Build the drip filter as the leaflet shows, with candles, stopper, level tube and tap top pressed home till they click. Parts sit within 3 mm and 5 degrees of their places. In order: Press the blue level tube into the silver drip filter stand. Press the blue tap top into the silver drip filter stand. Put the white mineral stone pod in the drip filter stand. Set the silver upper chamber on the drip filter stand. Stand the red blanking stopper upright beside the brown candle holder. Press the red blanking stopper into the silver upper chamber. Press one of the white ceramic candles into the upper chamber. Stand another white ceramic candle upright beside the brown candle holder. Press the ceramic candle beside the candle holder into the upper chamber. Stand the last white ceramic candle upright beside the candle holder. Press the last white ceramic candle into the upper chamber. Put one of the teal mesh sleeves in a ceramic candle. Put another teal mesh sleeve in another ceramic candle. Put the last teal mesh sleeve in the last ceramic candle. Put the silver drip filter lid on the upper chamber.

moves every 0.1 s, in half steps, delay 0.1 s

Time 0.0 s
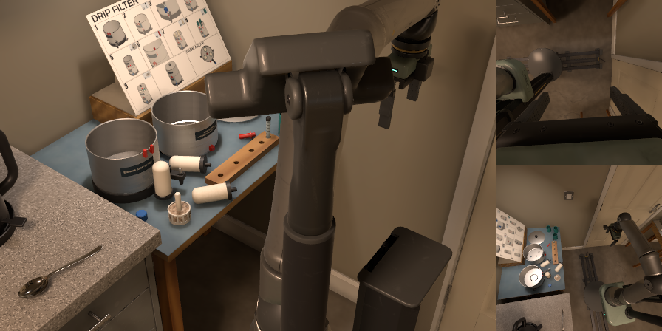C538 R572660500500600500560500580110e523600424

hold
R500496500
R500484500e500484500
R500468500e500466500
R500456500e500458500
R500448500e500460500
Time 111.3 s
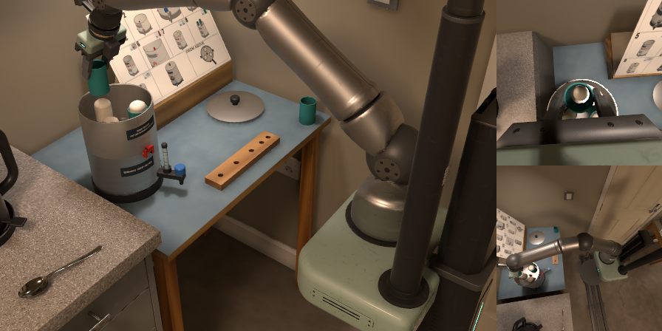C538 R408678575467591525560500580048e505610516

hold
R500522500
R500546500
R498556501
R500554500
R500556500
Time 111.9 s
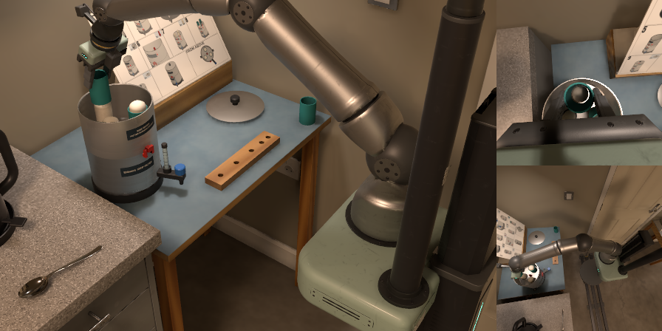C538 R407688575467591525560500580048e503613517

R500556500
R500552500
R500546500
R501538502
R503528501
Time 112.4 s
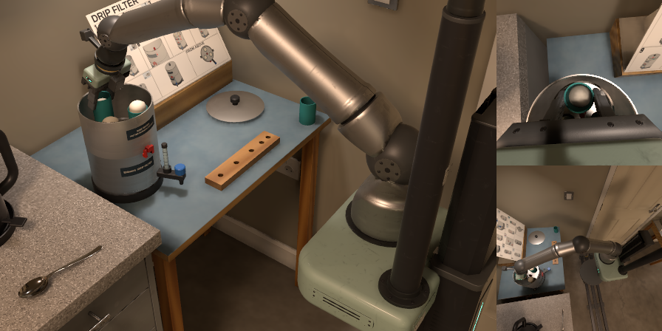C538 R407701575467591524560500580048e501617519

R502522499
R500520500
R498512501
R500504500
hold
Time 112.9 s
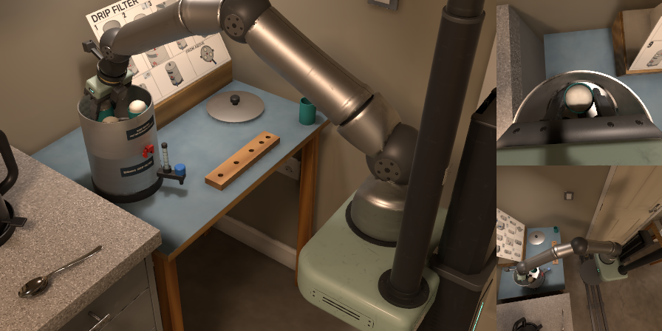C538 R407707575467591525560500580048e499619519

hold
R500500500499500498519
hold
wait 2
R500500500
hold
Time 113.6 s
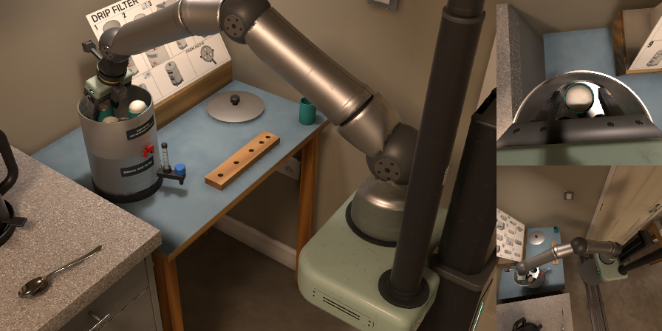C538 R408707575468592524560500580067e499619519

hold
R500468500
R503432501
R515404505500502500500
R531398515497506499504
R563420528495510498500e550452510
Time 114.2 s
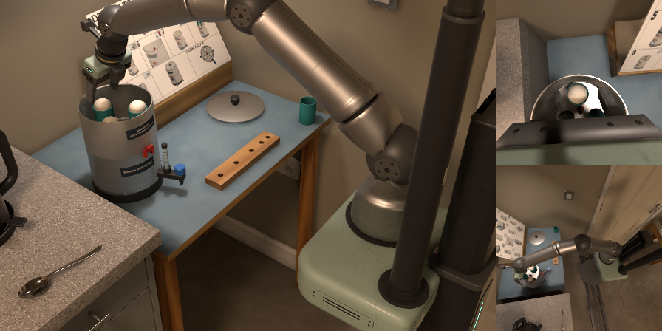C538 R410691576468592525561500579067e503614518

R591456542494512496500
R607494549494514496500
R609520548492516496500
R609534548492516494500
R609536550494516494500
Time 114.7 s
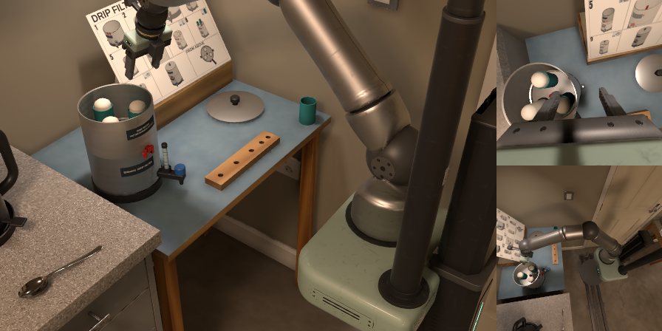C538 R439687589475594523572502569071e520601522

R609538548494516496500
R609538548492516496500
R609538548492516494500
R607538549494516496500
R608536546494516496500
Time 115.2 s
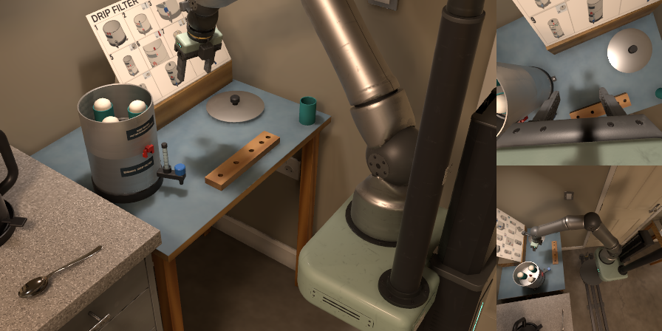C538 R470697603482596520582503557071e530599529

R610536548494516494500
R609538548494516496500
R607538549494516496500
R609538548492516496500
R609538548492516496500
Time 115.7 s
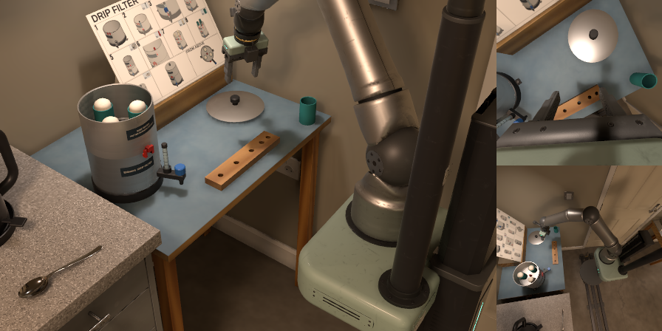C538 R497707615489598517589503545071e538600536

R609538548494516494500
R608536546494516494500
R608536546494516496500
R607538549494516496500
R598550544494514496500
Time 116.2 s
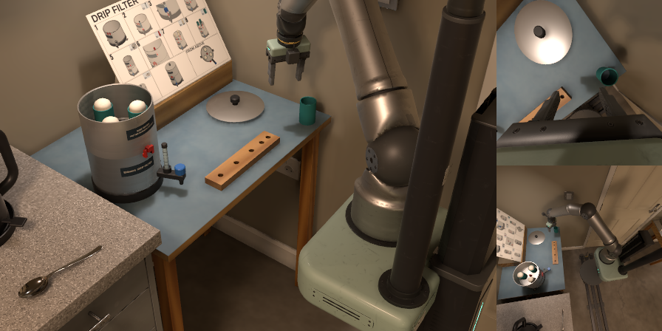C538 R528717629495599511595501530071e547608548

R583560536497512497500
R552560522497508499500
R520554510
R503532503
hold
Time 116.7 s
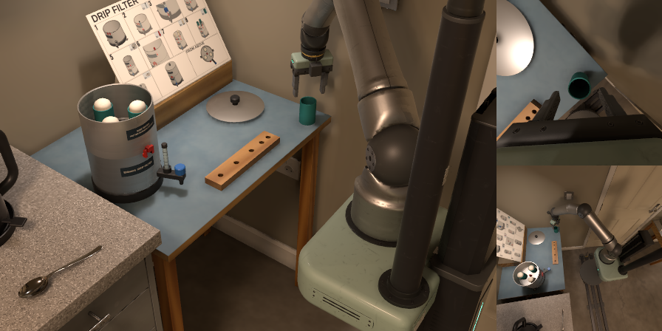C538 R543733636498600508597501523071e554620559

hold
hold
R498524501
R499548503
R499550503
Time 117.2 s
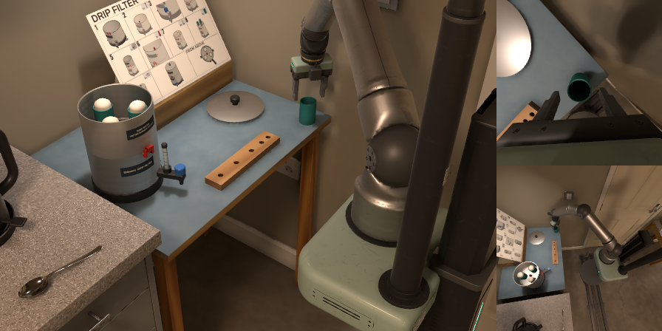C538 R543738636498600508597500523071e553623560

R501536502
R501518502
R500508500
hold
R500500500499500498460
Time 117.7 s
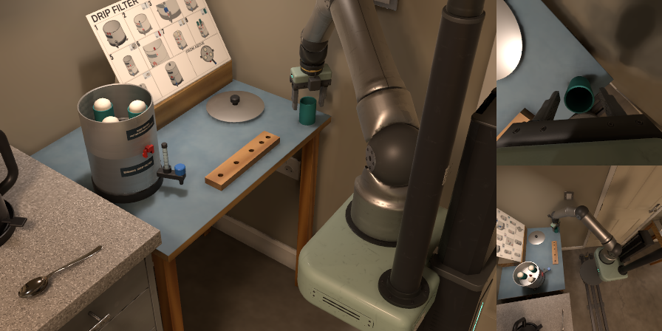C538 R543743636498600508597500523071e553627562

R500498500499500498460
R499498498500500500460
R500500500500500500490
R500500500500500500490
R500500500500500500490
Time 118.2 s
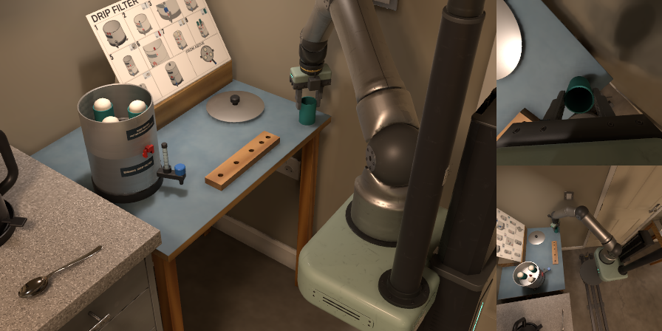C538 R543743636498600508597500523048e553627562

hold
hold
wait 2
R495468498
R486436490500502500500
R458424471500504500500
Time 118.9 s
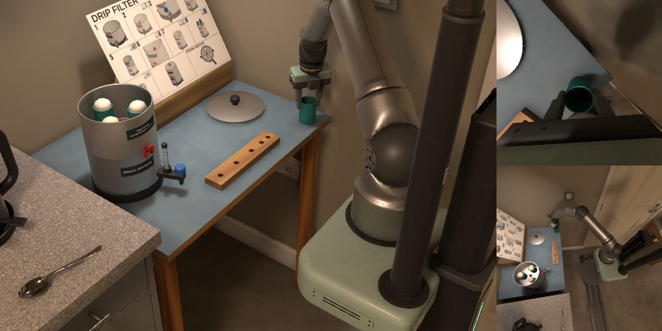C538 R543740636498600508597500523048e552625561

R428432453500506500500
R410438443500506500500
R406444438500508500500
R406446440500508500500
R406446440498508501500
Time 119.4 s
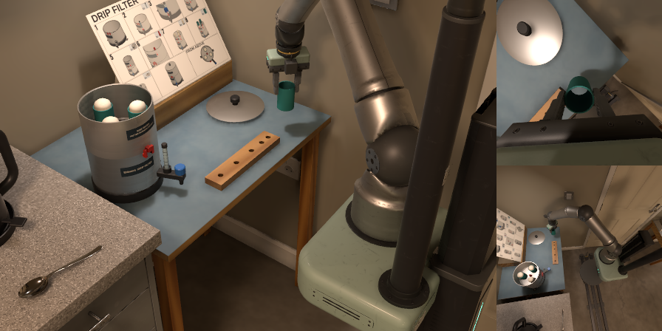C538 R523722623498600509599500517048e542609547

R406446438497508499500
R406446438499508498500
R406448438500506500500
R406446438498506501500
R406446440498508501500
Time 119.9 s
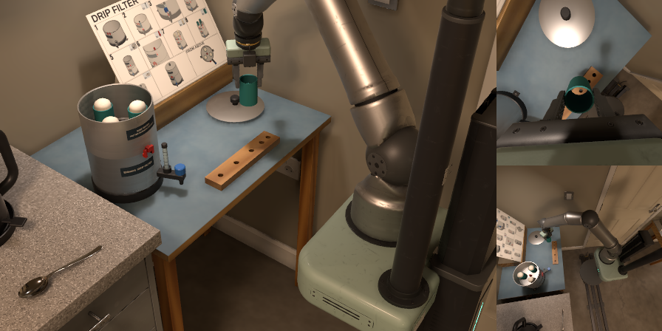C538 R494705604499600509600500509048e529599528

R404446439500508500500
R404446439500506500500
R406446438500506500500
R406448440500508500500
R406446440500508500500
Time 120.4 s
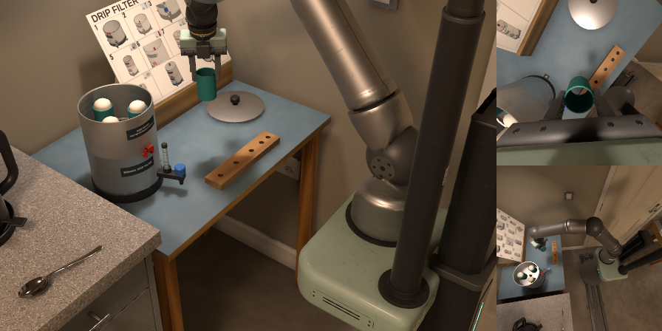C538 R470691588500600509600500502048e523597518

R404446439500508500500
R406448438498508501500
R406448440498506501500
R406446440500506500500
R404448439500508500500
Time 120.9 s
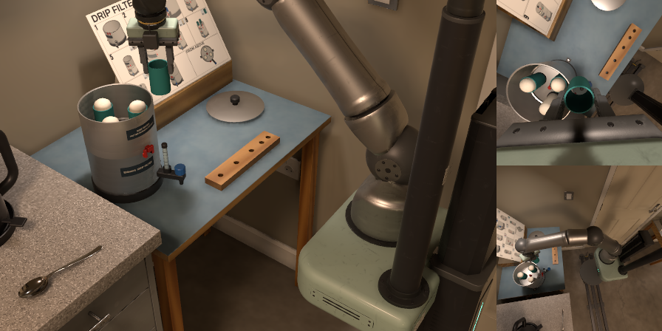C538 R444676571501600508600500495048e513600511

R406456438501508502500
R414494444501506502500
R426534452500506500500
R455556474
R484554491
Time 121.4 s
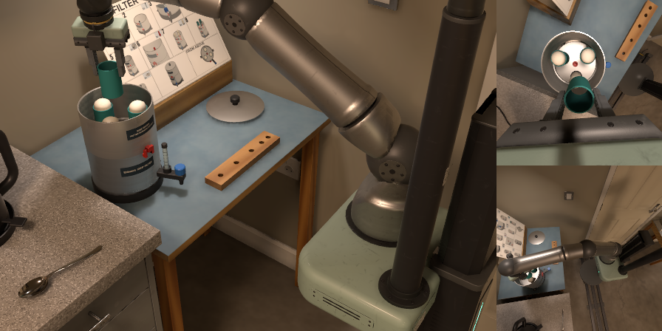C538 R419671555502600509599500488048e498613507

R499530498
hold
hold
hold
hold
R501524502
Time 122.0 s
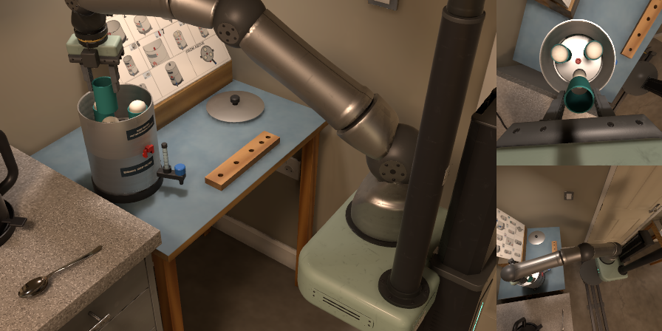C538 R417678553501600508599500488048e497615507

R501546502
R498556501
R500556500
R500556500
R500556500
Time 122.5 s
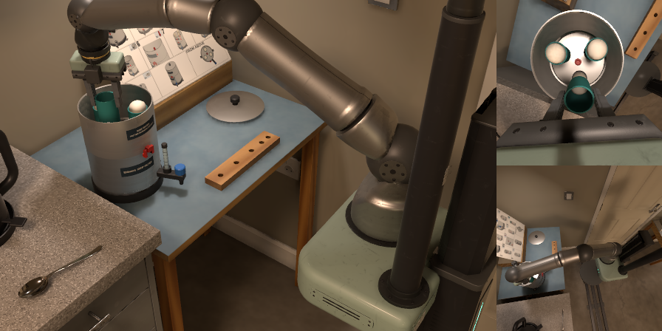C538 R417690554501600508599500488048e495616507

R500552500
R500546500
R500536500
R500528500
R500524500
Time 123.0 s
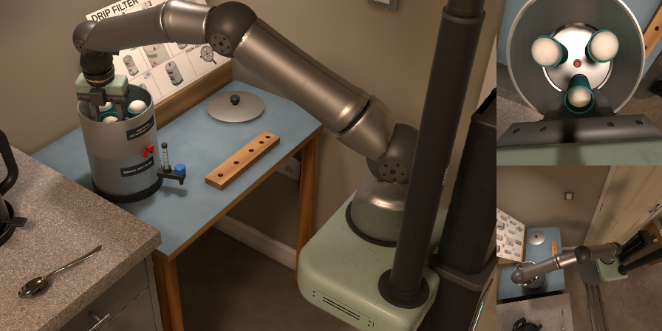C538 R417703554501600508599500488048e493620507

R500522500
R500512500
hold
hold
R500500500500500500514
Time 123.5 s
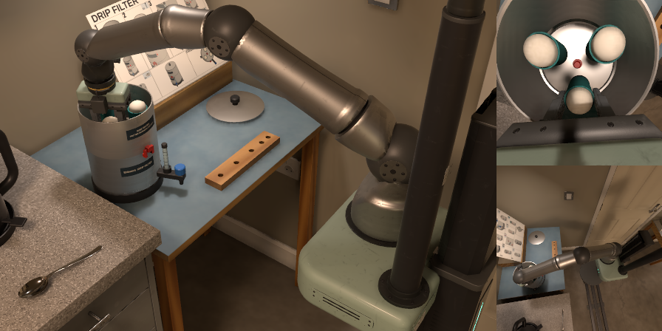C538 R417707554501600508599500488048e492621507

hold
hold
hold
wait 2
R500468500
R503434503500500500490
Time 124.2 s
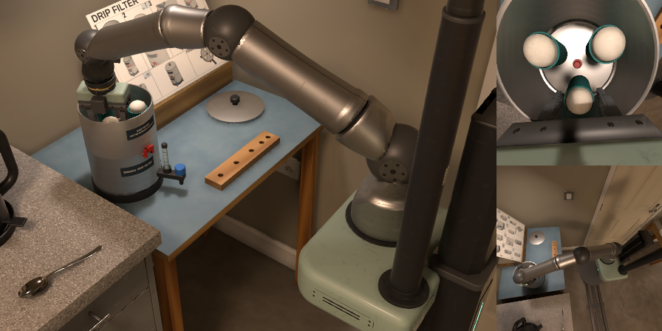C538 R417707554502600508599499488062e492621507

R512408517502498499500
R526404537502494499500
R547434566504490501500
R563474588509486501500
R571504598511486500500
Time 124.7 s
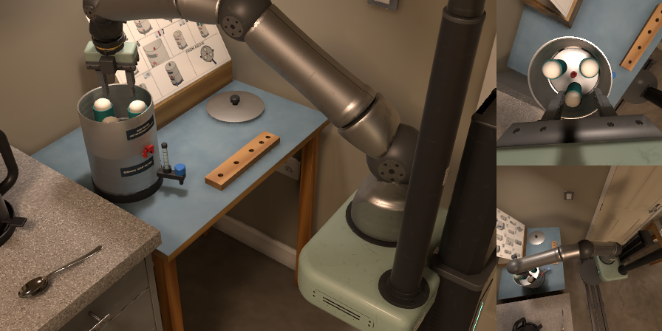C538 R427686568500599513600501495052e501611511

R574518599509486501500
R572522600509486501500
R572522600511484500500
R571522598511484502500
R571524598510486503500
